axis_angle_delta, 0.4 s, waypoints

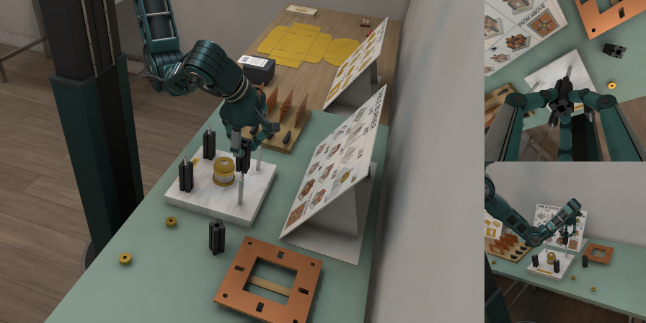R 441 -218 218, 0 15 -99, -86 -50 -7, 22, tips 0 -22 151, 13 7 150, -19 11 151. Base. Camera 659 -936 768, -23 75 -62, 94 33 5

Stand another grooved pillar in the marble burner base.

position: 0.1 0.1 -0.6; rotation: -1.00 0.05 -0.08 4.5; gripper: 0.7; thumb: -0.1 1.9 -0.9; index: -0.3 -0.3 -0.1; middle: 1.9 -2.2 -1.5
base: 0.0 0.0 0.0
